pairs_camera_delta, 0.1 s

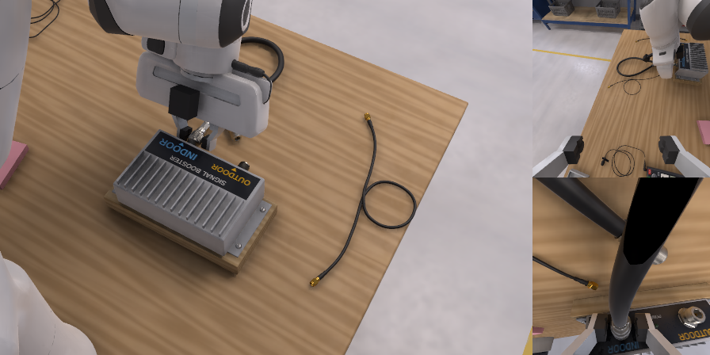R -99 -59 888, -15 87 47, 86 35 -37, 28. L -336 -424 841, 72 49 50, -25 85 -47, 80. Camera 1553, 2 -56 -83

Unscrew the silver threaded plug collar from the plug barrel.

R: position x=-2 y=-2 z=+1 rotation rx=-9.7 ry=+14.4 rz=-11.2 | L: position x=+0 y=+0 z=+0
